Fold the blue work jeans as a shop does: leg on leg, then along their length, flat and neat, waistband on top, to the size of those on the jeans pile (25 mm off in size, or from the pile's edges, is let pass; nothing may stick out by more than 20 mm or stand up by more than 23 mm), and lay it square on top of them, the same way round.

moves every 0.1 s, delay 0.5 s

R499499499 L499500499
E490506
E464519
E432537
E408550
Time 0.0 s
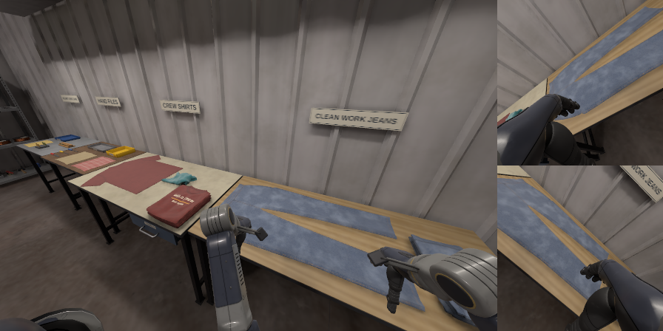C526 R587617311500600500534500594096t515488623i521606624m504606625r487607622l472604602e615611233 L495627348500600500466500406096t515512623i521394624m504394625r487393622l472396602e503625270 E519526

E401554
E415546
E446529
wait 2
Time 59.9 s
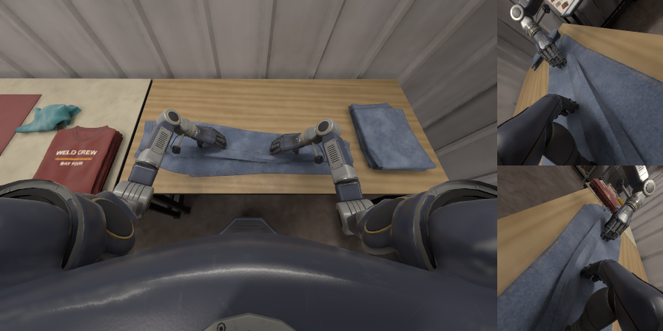C566 R543674341499599515400499502096t515488623i521606624m504606626r487607622l472604602e577624261 L456675350503599515400502506096t516508623i521394624m504393626r487393621l473397603e418617273 E500566

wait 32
Lt501499500
hold
R500500498 L500500498
R500500496 L500499496
R500500494 L500499493t500499501
R500499492 L500499490
R500499491501501500500 L500499488
R500499489t501500500 L500499486t501500500
R500499489 L500500485499501500500e499503490
R500499489 L499500485e499502490
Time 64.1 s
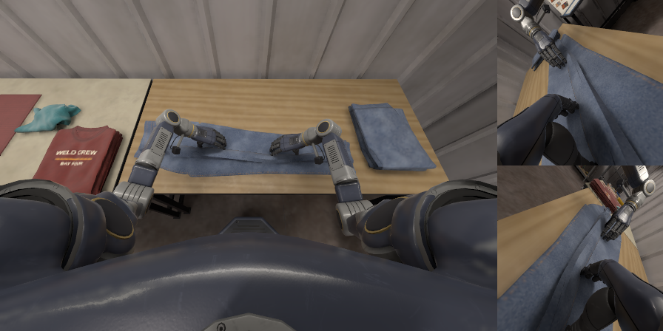C566 R543675340499599515400499502096t515488623i521606624m504606626r487607622l472604602e577624260 L456674349503599515400502506096t516508623i521394624m504393626r487393621l473397603e418618271 E500566

R501500489 L499499486e501504488
R500500489 L500499486
R501499490 L500499486
R501498489 L500499485
R500499490 L500499485
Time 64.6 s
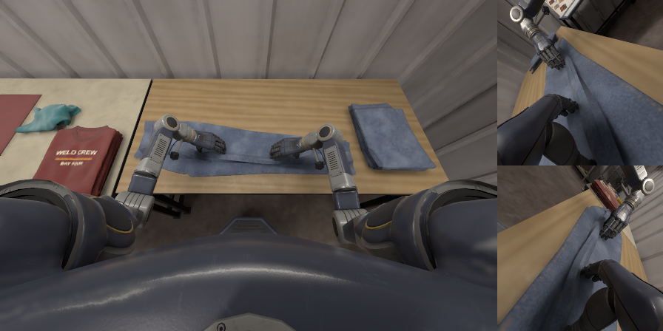C566 R543674335499599516400499503096t515488623i521606624m504606626r487607622l472604602e573626254 L455674342503599514400502507096t516508624i521394624m504393626r487393621l473397603e418621265 E500566

R500499490 L500498486t500502500
R500498490 L500498486t500504500
R501499491 L500499487t499504500
R501499492 L500499489
R501499494 L500499492
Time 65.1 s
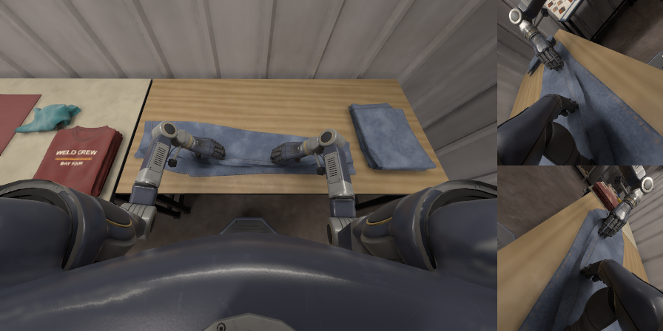C566 R543674330499599516400499503096t515488623i521606624m504606626r487607622l472604602e569628249 L455674335503599515400502507096t516508624i521394624m504393626r487393621l473397603e421624257 E500566

R500499496 L500499494
R500500497
hold
Lt501500500
hold
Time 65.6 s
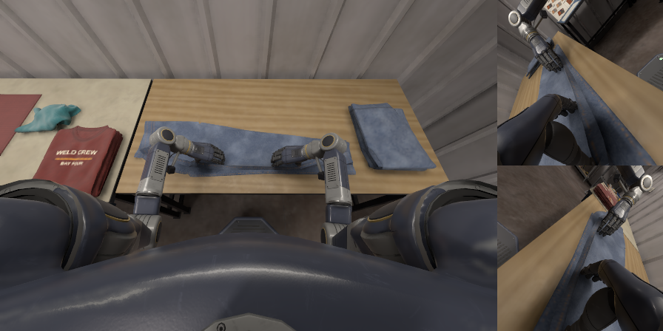C566 R543673326499599516400499503096t515488623i521606624m504606626r487607622l472604602e564629246 L455673329503599515400502507096t515512623i521394624m504393626r487393621l473397603e425626251 E500566

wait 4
Lt501499500
Lt501500499
Lt501502499
Lt501504498
hold
hold
Lt500501500
Lt499498502
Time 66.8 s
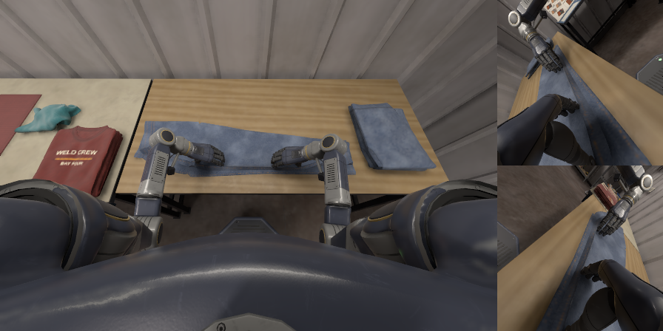C566 R543674325499599516400499503096t515488623i521606624m504606626r487607622l472604602e563629245 L455673328503599514400502507096t515512622i521394624m504393626r487393621l473397603e426626251 E500566

Lt499497502
hold
hold
hold
hold
Ri501500499
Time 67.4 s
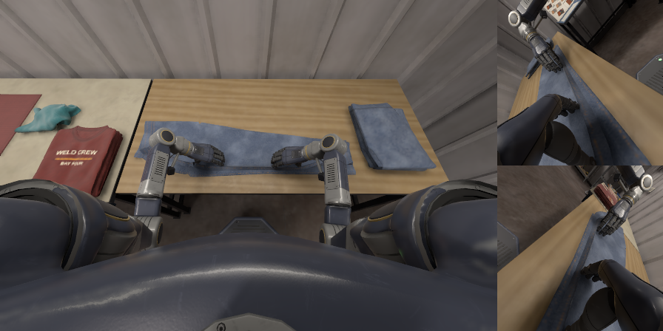C566 R543674325499599516400499503096t515488623i521606624m504606626r487607622l472604602e563629245 L455673328503599514400502507096t515513622i521394624m504393626r487393621l473397603e426626251 E500566

hold
Ri501500500
Ri500498501
Ri500499501
Ri499500500
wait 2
Ri500501500
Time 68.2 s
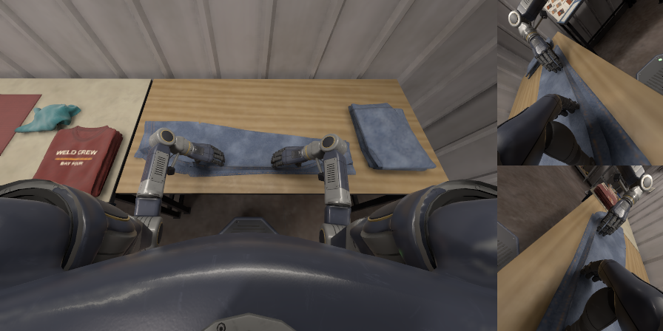C566 R543674325499599516400499503096t515488623i522606624m504606626r487607622l472604602e563629245 L455673328503599514400502507096t515513623i521394624m504393626r487393621l473397603e426626251 E500566

hold
hold
hold
R500499498 L500500497
R501499495 L500500494
R501500493 L500500491
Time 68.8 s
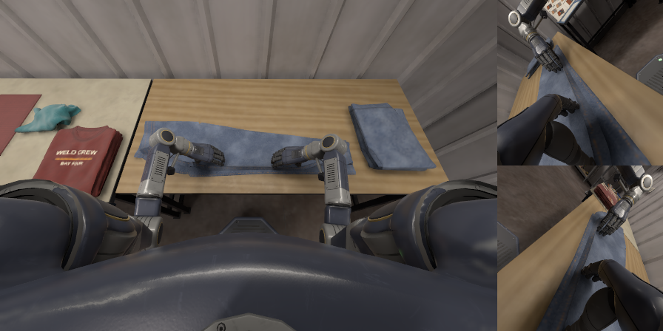C566 R543674325499599516400499503096t515488623i521606624m504606626r487607622l472604602e563629245 L455673328503599514400502507096t515513623i521394624m504393626r487393621l473397603e426626251 E500566

R501500491499500500500 L500499489
R501499490 L499499488
R501499489 L499500487500499500500i501500500
R502500489 L498500487
R503500489 L496499488
R505500490 L494500488
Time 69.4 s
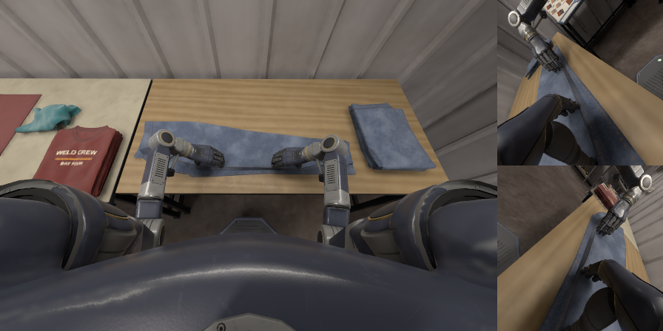C566 R544674323499599515400499503096t515488623i521606624m504606626r487607622l472604602e561629243 L455673326503599514400502507096t515513622i521394624m504393626r487393621l473397603e429627248 E500566

R508500491 L494500489
R509500493 L494499491
R509499494 L494499493
R507499496 L495500495
R505500497 L496500496
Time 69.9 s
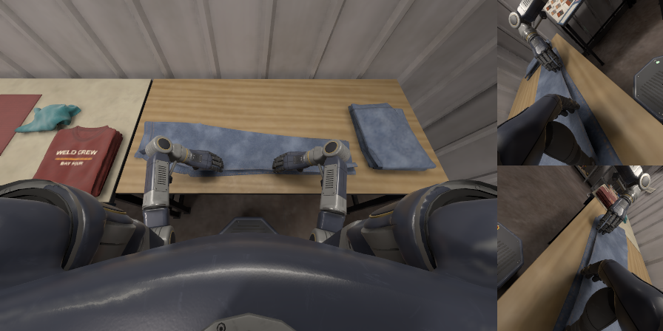C566 R545673318499599515400499503096t515488623i521606624m504606626r487607622l472604602e553630240 L454673319503599515400502506096t515513622i521394624m504393626r487393621l473397603e438629243 E500566

L498500497
hold
hold
hold
hold
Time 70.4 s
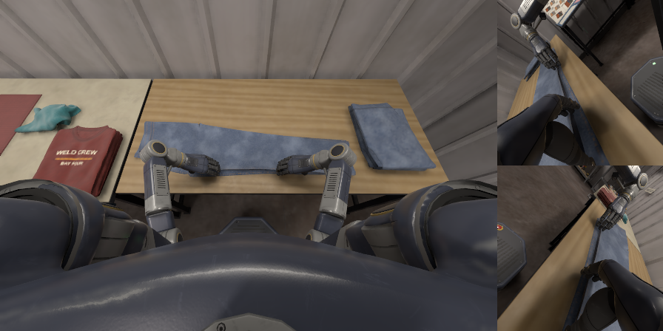C566 R549673315499599515400499503096t515488623i521606624m504606626r487607622l472604602e551630240 L450673316503599514400502506096t515513622i521394624m504393626r487393621l473397603e442630241 E500566

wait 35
R501493497 L499493497
R502486495 L498486495
R504478495 L497478495501501500500
R505472498 L494472498
R509468505 L489468504e467496506
R514467511500499500500e542497512 L485468510e455493511
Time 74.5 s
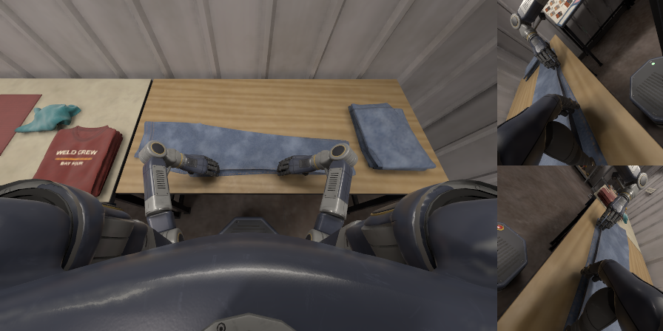C566 R550673315499599515400499503096t515488623i521606624m504606626r487607622l472604602e551630240 L450673315503599514400502506096t515513622i521394624m504393626r487393621l473397603e442630241 E500566

R517469515 L483470514
R520472517 L482471518
R521473519 L480472520
R521475521 L479475521
R522479523 L478479523
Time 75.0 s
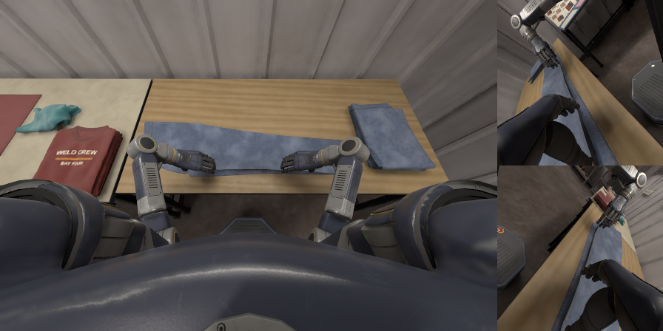C566 R553659315499599515400499503096t515488623i521606624m504606626r487607622l472604602e562629243 L446659316503599515400502507096t515513623i521394624m504393626r487393621l473397603e431628244 E500566

R523483525 L478483526
R523487527 L477487528500500501500
R523489529501499499500 L477489529500501502500
R523491530501498499500 L478491530501502501500
R522493530 L479493530501503501500
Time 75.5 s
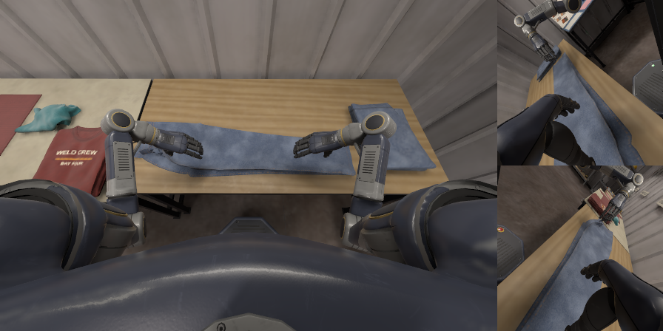C566 R564644326499599514400499502096t515488623i521606624m504606626r487607622l472604602e583622255 L435644327503599515400502507096t515513623i521394624m504393626r487393621l473397603e411620256 E500566

R520495528500498499500 L480495528501503502500
R517496525 L483496525501503502500
R513498519501499499500 L487497519
R509499513 L491499513501501501500
R505499506 L496499506
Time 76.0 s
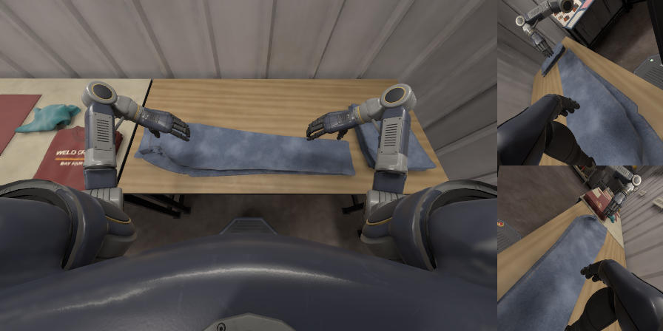C566 R577637342499599515400499500096t515488623i521606624m504606626r487607622l472604602e595611270 L423637343502599515400501509096t515513623i521394624m504393626r487393621l473397603e401607272 E500566

L499499500
L500500498500500501500
Le497496501
L500499499
hold
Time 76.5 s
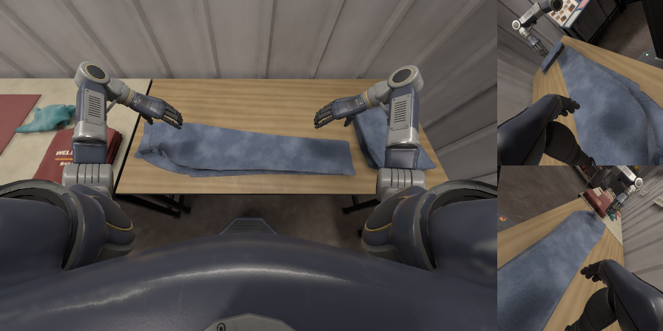C566 R585636354500599515400500498096t515488623i521606624m504606626r487607622l472604602e598603279 L415636355501599515401499513096t515513623i521394624m504393626r487393621l473397603e400599281 E500566

R500499499500499500500
hold
hold
hold
hold
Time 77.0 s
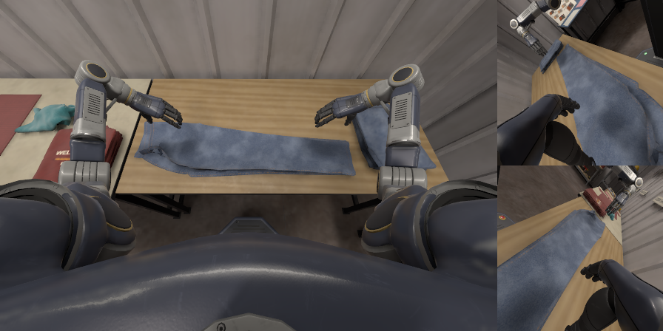C566 R585636354500599515400501498096t515488623i521606624m504606626r487607622l472604602e598603279 L415636355500599515401498513096t515513623i521394624m504393626r487393621l473397603e399599281 E500566

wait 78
L499500500500498500500t500489502i500511501m500507500r500508500l500506503
L498501501499496500500t500484502i500516501m500512500r500513500l500510505
L497501501499494499500i500514500m500511499r500513500l500510505
L497501502499492499500i500512500m500511500r500513500l500511503
L496502503498490500500i500513500m500512500r500513500l500511501
L495502503498489500500t500498498i500513500m500512500r500513500l500513500
L496502503498489499500t500492499i500512500m500512500r500512500l499511500
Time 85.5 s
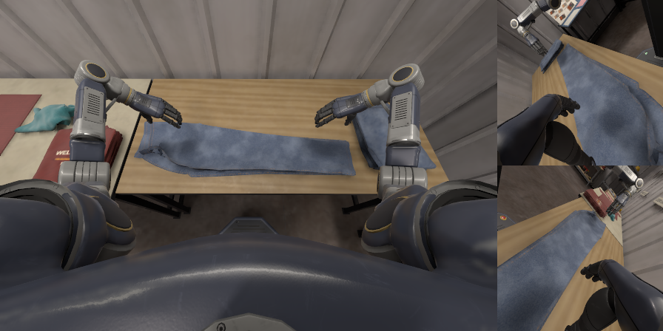C566 R585636354500599515400501497096t515488623i521606624m504606626r487607622l472604602e598603279 L415636355499599515401498511093t515507624i521402625m504398626r487398621l473402605e399599281 E500566

L496503503498488499500t500490500i500512500m500512500r500512500l500512500
L495503503498488500500t500488500i500512500m500512500r500512500l500512500
L495502503498489500500t500489500i500512500m500512500r500512500l500512500
L495503503498489500500t500489500i500505500m500512500r500512500l500505500
L495504504498489499500t500489500i500505500m500511500r500505500l500505500
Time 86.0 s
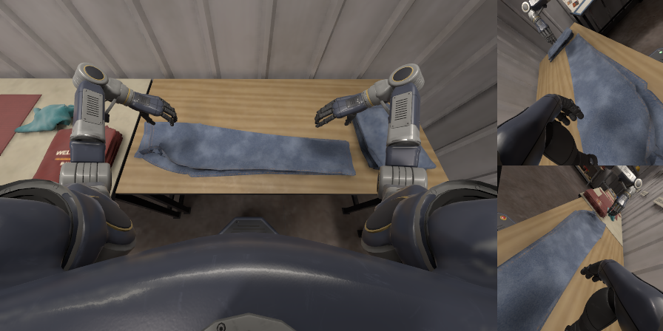C566 R585636354500599515400501497096t515488623i521606624m504606626r487607622l472604602e598603279 L412638357498599511400499493059t515495624i521424625m504417625r487420621l473421609e399600280 E500566

L496503503498489499500t500488500m500505500r500504500
L496503503498489500500t500488500m500504500
L495504503499489500500t501493498i499505498m500503499
L495504502499488500500t500497500i500501500m500502500
L495504502498488500500t500494498i500503499m500502499
